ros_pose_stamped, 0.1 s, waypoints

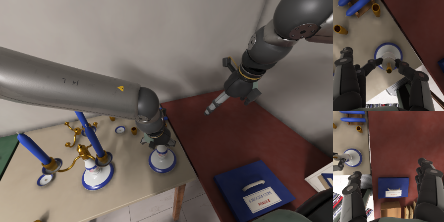R 432 -359 310, 33 -10 -94, 6 -99 13, 126, tips 0 -75 145, 23 74 147, 0 74 147, -23 74 147. L 478 -134 137, 30 -22 -93, -63 -77 -2, 24, tips 0 22 144, 23 -85 142, 0 -19 146, -23 -77 145. Base. Camera 133 -31 621, 71 -25 -66, -34 -94 0
right_pose: {position: {x: 0.4323, y: -0.3593, z: 0.3103}, orientation: {x: 0.984, y: 0.039, z: 0.165, w: 0.058}}
right_gripper: {position: 0.1261}
right_thumb: {thumb_x: 0.0000, thumb_y: -0.0753, thumb_z: 0.1451}
right_index: {index_x: 0.0230, index_y: 0.0736, index_z: 0.1467}
right_middle: {middle_x: 0.0000, middle_y: 0.0736, middle_z: 0.1467}
right_ring: {ring_x: -0.0230, ring_y: 0.0736, ring_z: 0.1467}
left_pose: {position: {x: 0.4777, y: -0.1336, z: 0.1368}, orientation: {x: 0.923, y: -0.333, z: 0.184, w: 0.054}}
left_gripper: {position: 0.0235}
left_thumb: {thumb_x: 0.0000, thumb_y: 0.0220, thumb_z: 0.1440}
left_index: {index_x: 0.0230, index_y: -0.0852, index_z: 0.1424}
left_middle: {middle_x: 0.0000, middle_y: -0.0193, middle_z: 0.1461}
left_ring: {ring_x: -0.0230, ring_y: -0.0775, ring_z: 0.1452}
base: {forward: 0.0000, left: 0.0000, turn_left: 0.000}

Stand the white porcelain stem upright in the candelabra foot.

right_pose: {position: {x: 0.4326, y: -0.3589, z: 0.3105}, orientation: {x: 0.984, y: 0.039, z: 0.165, w: 0.059}}
left_pose: {position: {x: 0.4782, y: -0.1338, z: 0.1355}, orientation: {x: 0.922, y: -0.336, z: 0.183, w: 0.058}}
left_gripper: {position: 0.0241}
left_thumb: {thumb_x: 0.0000, thumb_y: 0.0231, thumb_z: 0.1440}
left_index: {index_x: 0.0230, index_y: -0.0816, index_z: 0.1446}
left_middle: {middle_x: 0.0000, middle_y: -0.0193, middle_z: 0.1463}
left_ring: {ring_x: -0.0230, ring_y: -0.0782, ring_z: 0.1452}
base: {forward: 0.0003, left: -0.0002, turn_left: 0.000}
